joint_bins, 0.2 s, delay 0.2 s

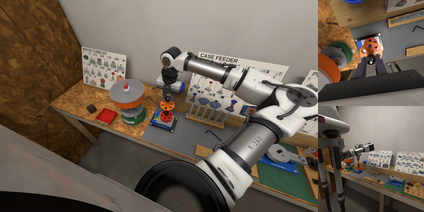R joints 40 103 -85 115 104 -89 75, 655 143 226, 0 0 -100, 1 -100 0, 26. Torso joints 665. Base. Camera 241 29 670, 60 24 -77, 37 -93 0

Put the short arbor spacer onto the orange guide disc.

128 125 124 129 124 130 129 47 128 128 128 128
